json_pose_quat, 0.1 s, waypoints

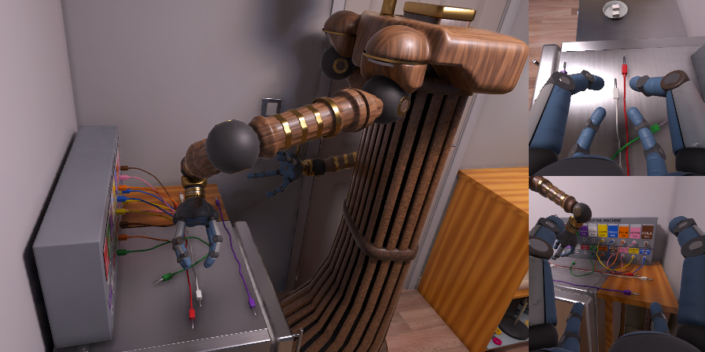R 318 -181 155, 88 45 17, 44 -59 -68, 195, tips 0 -110 179, 109 0 179, 0 109 179, -109 0 179. L 540 328 99, -11 71 -69, 63 59 51, 61, tips 0 41 179, 41 0 179, 0 -40 179, -41 0 179. Base. Camera 485 1170 810, -11 -88 -45, -99 7 10
{"right": {"position": [0.318, -0.181, 0.155], "rotation": [0.443, -0.637, 0.091, -0.624], "gripper": 0.195, "thumb": [0.000, -0.110, 0.179], "index": [0.109, 0.000, 0.179], "middle": [0.000, 0.109, 0.179], "ring": [-0.109, 0.000, 0.179]}, "left": {"position": [0.540, 0.328, 0.099], "rotation": [0.179, -0.286, -0.874, -0.350], "gripper": 0.061, "thumb": [0.000, 0.041, 0.179], "index": [0.041, 0.000, 0.179], "middle": [0.000, -0.040, 0.179], "ring": [-0.041, 0.000, 0.179]}, "base": [0.000, 0.000, 0.000]}

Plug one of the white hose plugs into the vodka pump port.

{"right": {"position": [0.318, -0.180, 0.155], "rotation": [0.444, -0.634, 0.091, -0.626]}, "left": {"position": [0.539, 0.334, 0.091], "rotation": [0.179, -0.280, -0.877, -0.346], "thumb": [0.000, 0.040, 0.179]}}
